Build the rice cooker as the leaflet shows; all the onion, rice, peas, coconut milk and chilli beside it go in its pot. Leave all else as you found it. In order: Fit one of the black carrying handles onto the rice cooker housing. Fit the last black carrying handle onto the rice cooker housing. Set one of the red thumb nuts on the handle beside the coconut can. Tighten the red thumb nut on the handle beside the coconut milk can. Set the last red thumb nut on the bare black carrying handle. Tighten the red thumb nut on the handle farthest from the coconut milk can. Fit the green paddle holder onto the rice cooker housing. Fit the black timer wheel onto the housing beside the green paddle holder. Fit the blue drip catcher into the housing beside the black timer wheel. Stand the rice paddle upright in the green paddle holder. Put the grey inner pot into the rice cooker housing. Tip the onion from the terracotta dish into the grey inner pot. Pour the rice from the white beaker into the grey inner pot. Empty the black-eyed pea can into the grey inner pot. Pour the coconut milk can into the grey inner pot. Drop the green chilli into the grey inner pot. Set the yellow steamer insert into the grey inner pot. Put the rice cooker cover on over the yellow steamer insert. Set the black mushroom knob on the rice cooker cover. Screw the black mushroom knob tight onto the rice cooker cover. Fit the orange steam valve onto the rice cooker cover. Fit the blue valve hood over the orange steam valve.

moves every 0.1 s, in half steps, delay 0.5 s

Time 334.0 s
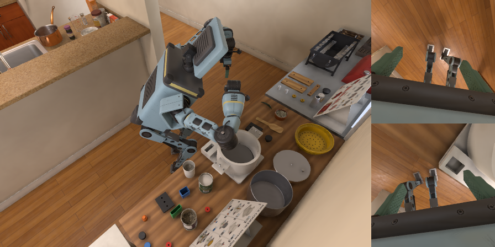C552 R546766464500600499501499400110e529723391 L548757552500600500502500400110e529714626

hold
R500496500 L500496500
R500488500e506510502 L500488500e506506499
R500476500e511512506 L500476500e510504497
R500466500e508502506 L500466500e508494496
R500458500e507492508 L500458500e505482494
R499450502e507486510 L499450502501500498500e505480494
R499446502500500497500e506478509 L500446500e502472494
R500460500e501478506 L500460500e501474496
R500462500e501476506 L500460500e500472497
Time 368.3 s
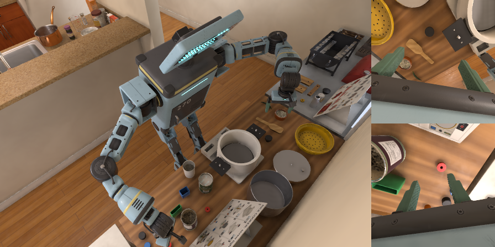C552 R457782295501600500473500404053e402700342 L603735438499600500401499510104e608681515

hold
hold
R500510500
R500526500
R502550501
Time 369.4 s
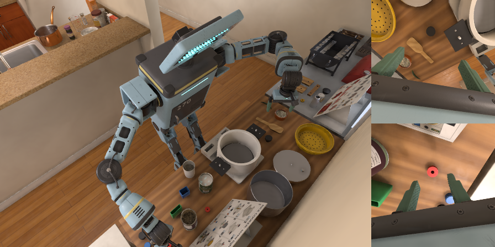C552 R454795291501600499470499405053e407707342 L604734438500600500400500507104e608680515

hold
hold
R500500500500500500460
R500500500500500500460
R500500500500500500460
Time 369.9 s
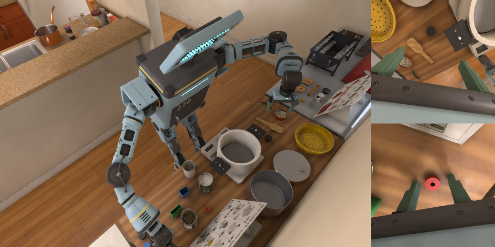C552 R454807291500600499470499404053e412712342 L604734438500600499400500507104e608680515

R500500500500500500462
hold
hold
hold
hold
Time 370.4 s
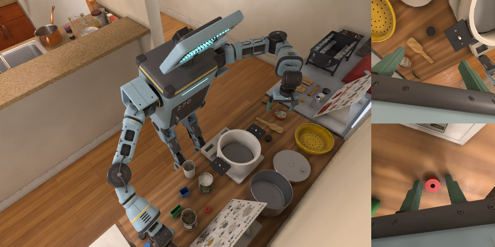C552 R454808291500600499470499404031e412712342 L604734438500600500400500507104e608681515

R500490500
R502476501
R503454502
R507438510500496500500
R519424524500492500500
R530422540502486501500
R538420549502484501500e480460500 L502500501
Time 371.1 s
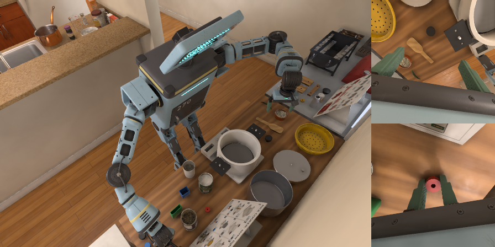C552 R454806291500600499470499404027e411712342 L604734438500600500400500507104e608681515

R542420554502482501500
R544424558502480501500
R549436562500478500500
R555452569500476500500
R561466579503474500500
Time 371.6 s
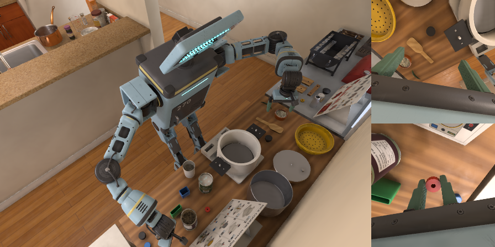C552 R460786299500600499479499402027e403701342 L604734438500600500400500507104e608680515

R562476580503472500500 L500500500
R566476582500472500500e537492488
R564476581500472500500e545490487
R563476583500472500500e550494487
R563478583502472501500e557498488
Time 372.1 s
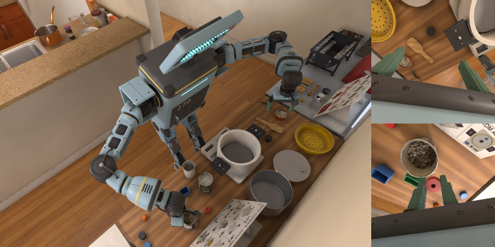C552 R474770317500600499500499400027e403697341 L604734438500600500400500507104e608680516

R564478581502472501500e564496488
R566476582501472498500e569496492
R564476581501472498500e572496494
R562478580500472500500e578494496
R561480581500472500500e584494501 Le500494500
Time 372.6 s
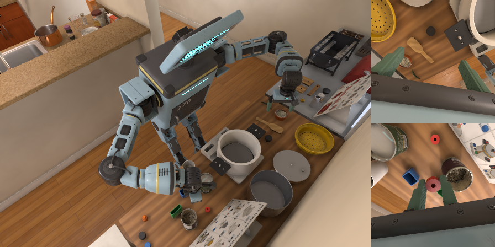C552 R492764339500600500526499403027e416695338 L604734438500600500400500507104e608680516

R564474581500472500500e587492508
R561476579500474500500e586492512
R554480571501476498500e579492515
R545486559500480500500
R533486540500486500500
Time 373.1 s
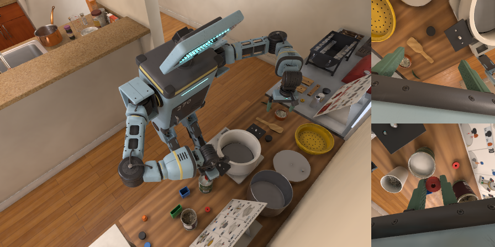C552 R509758361501600500551500414027e437694337 L604734438500600500400500507104e608680516

R519492524501492498500
R509498512501496498500
hold
hold
hold
